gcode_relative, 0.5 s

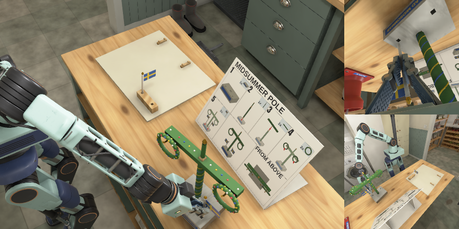R 402 -537 112, 55 -16 -82, 28 96 1, 6. Base. Camera 86 -904 1168, 31 53 -79, 87 -49 1

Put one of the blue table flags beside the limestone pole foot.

G91 G1 X-1.8 Y1.1 Z-5.7 A0.5 B1.0 C1.9 S0.0
